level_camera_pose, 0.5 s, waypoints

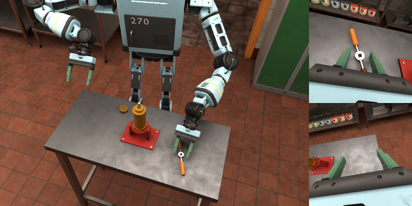R -341 908 916, -18 67 -72, -97 -1 24, 88. L 138 1113 661, -30 60 -74, -93 0 37, 52. Base. Camera 1140, 1 76 65, 100 -1 0
R415727479482567428403499524088 L534778415470560426407500537052 B500500500

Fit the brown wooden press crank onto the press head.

L535780415470560426407500537012
